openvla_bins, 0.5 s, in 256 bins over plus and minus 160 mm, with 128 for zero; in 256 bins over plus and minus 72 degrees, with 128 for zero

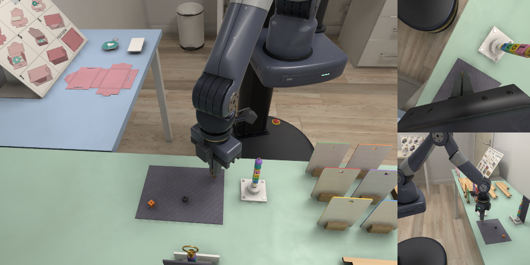R 40 89 640, 4 70 71, 69 50 -53, 2. Camera 566, -4 -69 -72

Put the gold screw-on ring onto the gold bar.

142 89 77 125 81 81 0
